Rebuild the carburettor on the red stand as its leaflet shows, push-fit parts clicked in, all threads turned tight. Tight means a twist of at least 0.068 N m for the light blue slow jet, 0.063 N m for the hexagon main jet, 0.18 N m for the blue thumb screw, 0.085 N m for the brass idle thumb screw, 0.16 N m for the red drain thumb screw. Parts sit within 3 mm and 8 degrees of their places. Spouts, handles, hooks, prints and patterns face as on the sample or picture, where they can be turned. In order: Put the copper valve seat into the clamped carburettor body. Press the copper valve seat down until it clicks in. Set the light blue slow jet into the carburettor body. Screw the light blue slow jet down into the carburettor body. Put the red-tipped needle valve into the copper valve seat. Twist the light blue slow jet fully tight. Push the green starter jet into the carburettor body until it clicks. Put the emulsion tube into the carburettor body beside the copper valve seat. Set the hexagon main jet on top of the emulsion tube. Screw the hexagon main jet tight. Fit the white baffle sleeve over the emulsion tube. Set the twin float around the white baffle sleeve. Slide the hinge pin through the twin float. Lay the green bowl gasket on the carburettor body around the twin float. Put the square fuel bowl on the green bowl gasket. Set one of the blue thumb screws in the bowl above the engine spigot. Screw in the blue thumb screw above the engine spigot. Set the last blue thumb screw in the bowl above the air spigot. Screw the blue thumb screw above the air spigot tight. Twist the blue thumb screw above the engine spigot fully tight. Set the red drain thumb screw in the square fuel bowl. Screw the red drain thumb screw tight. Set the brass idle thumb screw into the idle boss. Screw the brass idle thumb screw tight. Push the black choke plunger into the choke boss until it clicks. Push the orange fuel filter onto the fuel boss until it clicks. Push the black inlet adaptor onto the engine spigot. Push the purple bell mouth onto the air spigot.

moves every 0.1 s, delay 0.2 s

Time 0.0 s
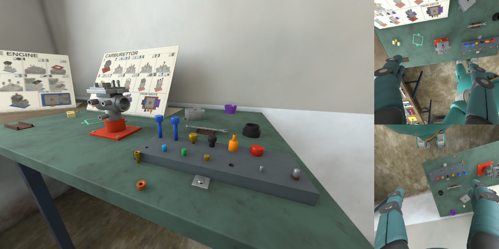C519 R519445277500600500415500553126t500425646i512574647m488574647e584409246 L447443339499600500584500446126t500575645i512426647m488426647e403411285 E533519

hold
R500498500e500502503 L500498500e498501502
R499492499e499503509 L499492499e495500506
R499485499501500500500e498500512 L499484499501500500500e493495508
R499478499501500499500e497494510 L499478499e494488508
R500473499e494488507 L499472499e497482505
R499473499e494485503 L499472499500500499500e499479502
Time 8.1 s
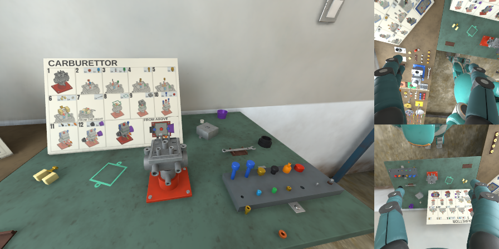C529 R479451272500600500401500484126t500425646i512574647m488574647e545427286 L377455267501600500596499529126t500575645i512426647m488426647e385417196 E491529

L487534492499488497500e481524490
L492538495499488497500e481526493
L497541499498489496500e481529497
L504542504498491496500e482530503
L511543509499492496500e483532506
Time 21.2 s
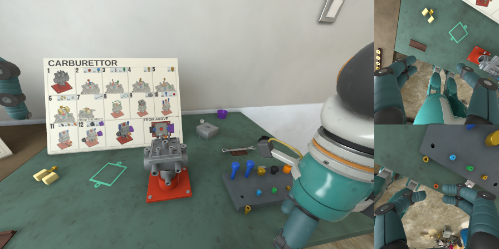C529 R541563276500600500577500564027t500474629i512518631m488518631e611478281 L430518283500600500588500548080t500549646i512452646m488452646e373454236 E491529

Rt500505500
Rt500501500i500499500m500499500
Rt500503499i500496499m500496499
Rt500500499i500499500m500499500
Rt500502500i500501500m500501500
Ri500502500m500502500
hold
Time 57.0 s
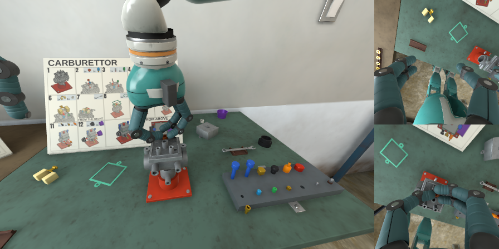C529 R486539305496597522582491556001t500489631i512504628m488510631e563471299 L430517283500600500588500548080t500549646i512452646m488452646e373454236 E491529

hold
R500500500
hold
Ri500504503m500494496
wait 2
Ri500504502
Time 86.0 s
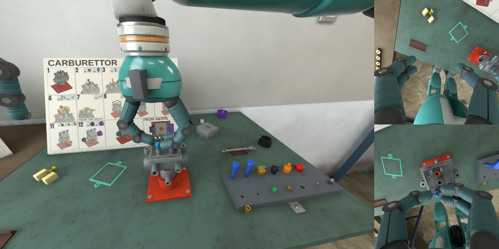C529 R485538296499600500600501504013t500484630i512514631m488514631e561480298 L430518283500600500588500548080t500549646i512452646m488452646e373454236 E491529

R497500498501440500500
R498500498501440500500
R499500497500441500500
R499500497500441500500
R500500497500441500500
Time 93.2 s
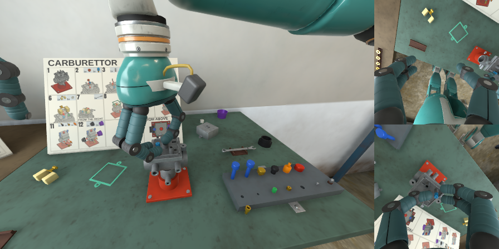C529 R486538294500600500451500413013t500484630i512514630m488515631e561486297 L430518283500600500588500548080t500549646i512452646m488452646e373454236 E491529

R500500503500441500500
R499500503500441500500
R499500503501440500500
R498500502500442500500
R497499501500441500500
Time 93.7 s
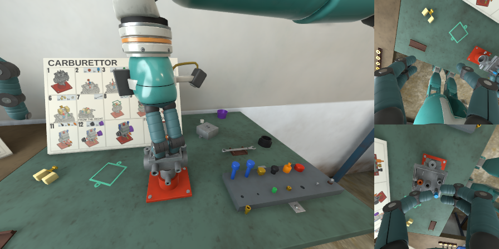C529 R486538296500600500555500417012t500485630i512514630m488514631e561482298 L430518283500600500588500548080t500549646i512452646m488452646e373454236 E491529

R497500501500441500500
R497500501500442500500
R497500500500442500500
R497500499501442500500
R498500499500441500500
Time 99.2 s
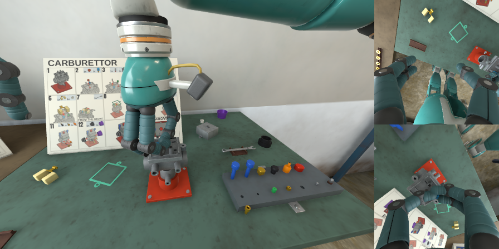C529 R486538294501600500451501413000t500492630i512498627m488509632e561485297 L430518283500600500588500548080t500549646i512452646m488452646e373454236 E491529

R498501499500514500500
Rt500519485i500492494m500479486
R498501500
R500500500500500500500
hold
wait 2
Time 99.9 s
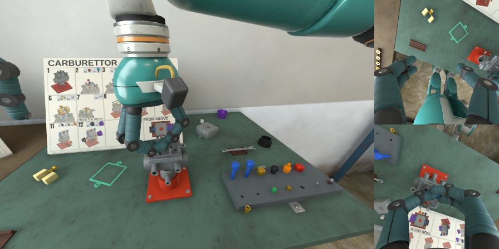C529 R486538294500600500419500441000t500492630i512498627m488509632e561487297 L430518283500600500588500548080t500549646i512452646m488452646e373454236 E491529

Rt500518486m500481488
Rt500509494i500496497m500489494
Rt500499500i500501500m500499500
Rt500498500i500502500m500501500
Rt500497500i500503500m500503500
Rt500496500i500504500m500505500
Rt500493500i500512501m500508499
Rt500495499i500512502m500505499
Ri500510502m500501499
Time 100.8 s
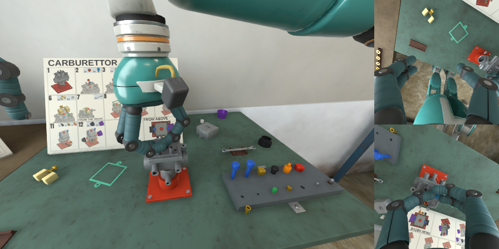C529 R486538294500600500419500441000t500489630i512501627m488512632e561487297 L430518283500600500588500548080t500549646i512452646m488452646e373454236 E491529

Ri500506502
hold
R500500501500484500500
R500501501500461500500
R500500502500446500500
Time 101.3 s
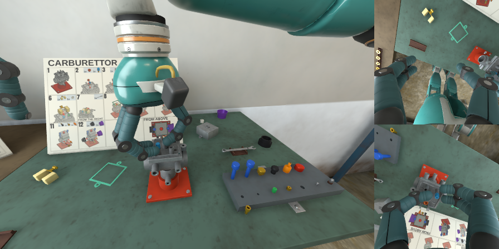C529 R486538294500600500419500441013t500484629i512514630m488515631e561487297 L430518283500600500588500548080t500549646i512452646m488452646e373454236 E491529

R501500503500442500500
R501500503500441500500
R500500503500442500500
R500500503500441500500
R499500502500440499500
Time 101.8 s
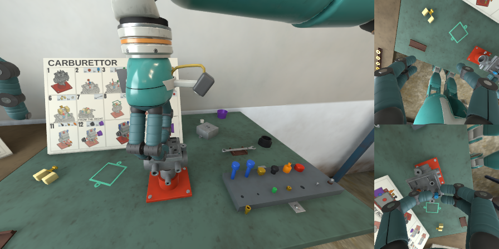C529 R486538295500600500498500400013t500484629i512514630m488515631e562484297 L430518283500600500588500548080t500549646i512452646m488452646e373454236 E491529

R498500502500441500500
R498500502500441500500
R498500502500441500500
R497500501500441500500
R497500500500441500500
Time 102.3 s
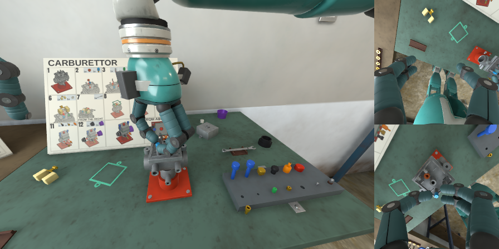C529 R486539296500600500588500453013t500484629i512514630m488515631e561480298 L430518283500600500588500548080t500549646i512452646m488452646e373454236 E491529

R497500500501441500500
R497500499501441500500
R497500498500441500500
R498500498500441500500
R499500498500441500500
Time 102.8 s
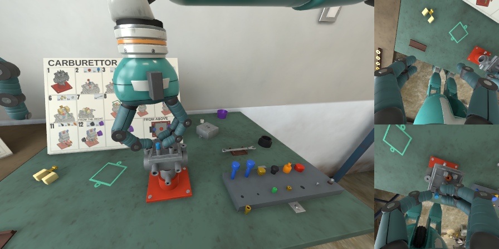C529 R484539296499600500582500558013t500484629i512514630m488515631e560477298 L430518283500600500588500548080t500549646i512452646m488452646e373454236 E491529

R499500497500441500500
R499500497500441500500
R500500497500440500500
R501500497500441500500
R502500498500441500500
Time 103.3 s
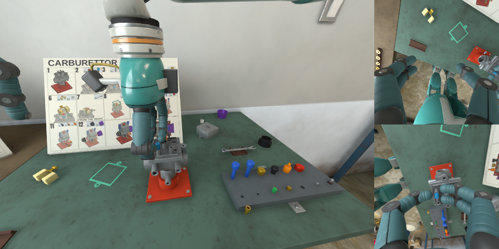C529 R483539295499600500486500599013t500484629i512514630m488515631e559475298 L430518283500600500588500548080t500549646i512452646m488452646e373454236 E491529

R502500498501442500500
R502499499501457500500
R501499499500480500500
R500500500
hold
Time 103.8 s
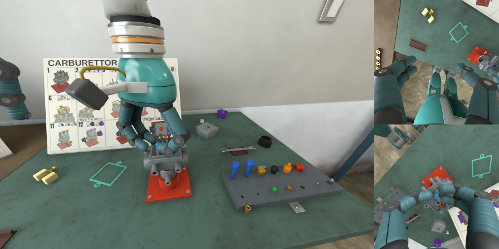C529 R484538294500600500408500540013t500484629i512514630m488515631e559473299 L430518283500600500588500548080t500549646i512452646m488452646e373454236 E491529

Rt500502501m500499500
Rt500506501i500496501m500495500
Rt500506500
Ri500495501m500495500
Rt500504500i500495500m500495500
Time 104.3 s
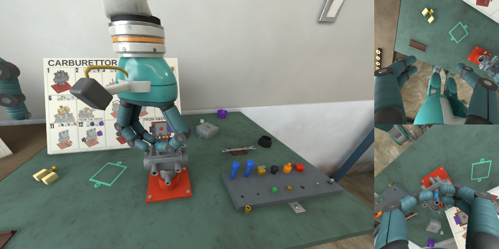C529 R484538294500600500407500536011t500486630i512514630m488514631e559473299 L430518283500600500588500548080t500549646i512452646m488452646e373454236 E491529

Rt500501500i500494500m500495500
Rt500499499i500497499m500497499
Rt500506495i500495496m500494496
Rt500512491i500492494m500490493
R500500500500513500500t500508495i500496497m500494496
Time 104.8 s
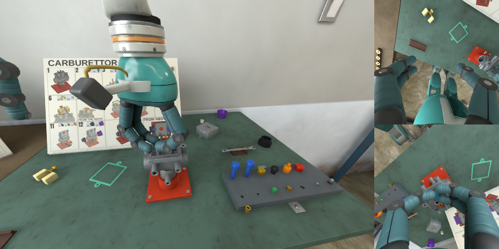C529 R484538294499600500407500536001t500489630i512506631m488508632e559473299 L430518283500600500588500548080t500549646i512452646m488452646e373454236 E491529

R498500501500533500500t500509495i500497499m500492496
R498500502500545500500m500491495
R498500502500549500500t500510494i500498499m500490494
R498500503500550500500t500511492i500496498m500488493
R499500503500550500500t500513491i500495497m500486492
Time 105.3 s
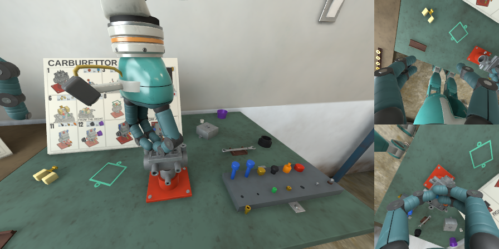C529 R484538294500600500429500570000t500491629i512501627m488509631e559474299 L430518283500600500588500548080t500549646i512452646m488452646e373454236 E491529

R500500503500550500500t500515489i500494496m500485491
R500500503500550500500t500516488i500493496m500483490
R501501503500550500500t500518486i500492494m500482488
R501501503500550501500
R502501502500544500500t500519486i500492494m500480488
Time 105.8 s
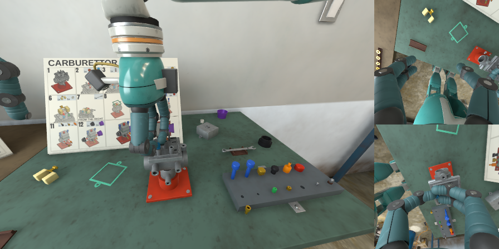C529 R483538295500600500514500599000t500491630i512500627m488509631e559476298 L430518283500600500588500548080t500549646i512452646m488452646e373454236 E491529

R502501501500533500500
R502501501500527500500
R502501501500526500500
R500500500500490500500
Ri500491494m500479486
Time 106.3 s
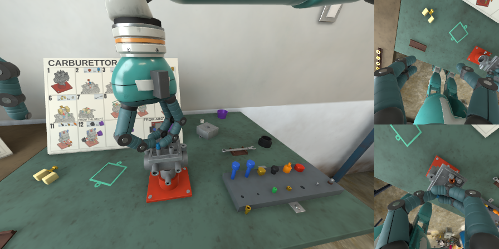C529 R484538296499600500577500564000t500492630i512499627m488510632e560477298 L430518283500600500588500548080t500549646i512452646m488452646e373454236 E491529

hold
hold
hold
R501500503500506500500
R501501504500513500500
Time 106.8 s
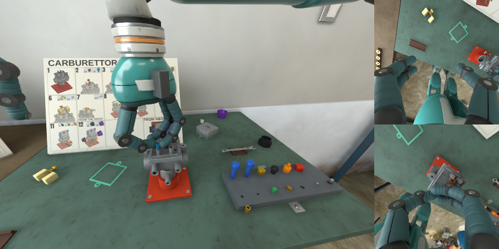C529 R484538296499600500571500570000t500492630i512498627m488510632e559477298 L430518283500600500588500548080t500549646i512452646m488452646e373454236 E491529

R502501504500516500500
R502501504500515500500
R501501504500509500500
hold
hold
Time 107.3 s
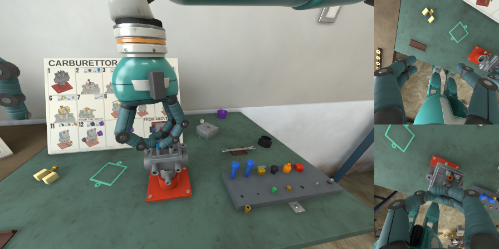C529 R484538296499600500585501552000t500492630i512498627m488509632e560477298 L430518283500600500588500548080t500549646i512452646m488452646e373454236 E491529

R501501504501507500500
R502501504501514500500t500518487m500478485
R502501504500516500500
R502501504500515500500
R502501504500510500500
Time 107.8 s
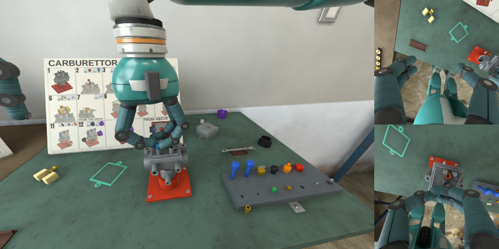C529 R484538296499600500592501540000t500492630i512498627m488509632e560478298 L430518283500600500588500548080t500549646i512452646m488452646e373454236 E491529

hold
Rt500519485i500491494m500483489
hold
R500500501500500500500
hold
hold
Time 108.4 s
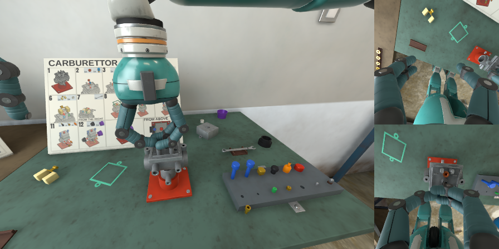C529 R484538296499600500596501529000t500493630i512497627m488505630e560478298 L430518283500600500588500548080t500549646i512452646m488452646e373454236 E491529

Rt500517486i500490493m500490494
hold
Rt500516487i500491494m500492495
Rt500508493i500499498m500501499
Rt500495499i500512502m500514502
Rt500487502i500515503m500518503
Rt500486502i500516503
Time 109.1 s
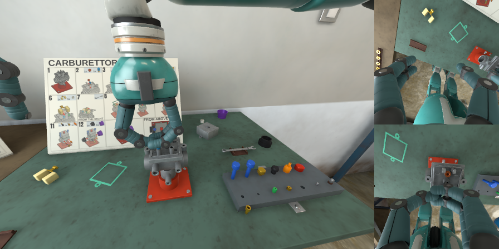C529 R484538296499600499596501528000t500496629i512498627m488496627e560478298 L430518283500600500588500548080t500549646i512452646m488452646e373454236 E491529

Rm500516504
Rt500496500m500512504
Rm500506502
R500500500m500501500
R501498502
